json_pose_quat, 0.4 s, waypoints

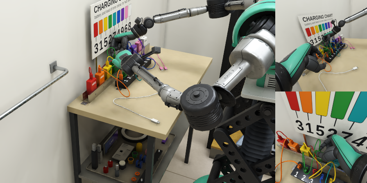R 676 -105 114, 5 55 -83, 100 4 8, 0, tips 18 37 124, 17 58 125, 7 45 63, -10 43 56, -22 42 51. L 500 102 175, 7 -60 -80, -77 48 -42, 14, tips 15 -26 124, 15 -68 125, 7 -43 74, -10 -40 66, -22 -39 59. Base. Camera 23 1179 744, 33 -80 -50, -92 -40 4
{"right": {"position": [0.676, -0.105, 0.114], "rotation": [0.177, -0.656, -0.698, -0.227], "gripper": 0.000, "thumb": [0.018, 0.037, 0.124], "index": [0.017, 0.058, 0.125], "middle": [0.007, 0.045, 0.063], "ring": [-0.010, 0.043, 0.056], "little": [-0.022, 0.042, 0.051]}, "left": {"position": [0.500, 0.102, 0.175], "rotation": [0.106, 0.414, -0.853, 0.298], "gripper": 0.014, "thumb": [0.015, -0.026, 0.124], "index": [0.015, -0.068, 0.125], "middle": [0.007, -0.043, 0.074], "ring": [-0.010, -0.040, 0.066], "little": [-0.022, -0.039, 0.059]}, "base": [0.000, 0.000, 0.000]}

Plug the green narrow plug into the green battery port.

{"right": {"position": [0.675, -0.106, 0.108], "rotation": [0.178, -0.656, -0.700, -0.221], "thumb": [0.020, 0.066, 0.110], "index": [0.022, 0.028, 0.109], "ring": [-0.010, 0.044, 0.055], "little": [-0.021, 0.041, 0.051]}, "left": {"position": [0.501, 0.102, 0.175], "thumb": [0.015, -0.027, 0.124], "middle": [0.007, -0.043, 0.073], "little": [-0.021, -0.040, 0.059]}}
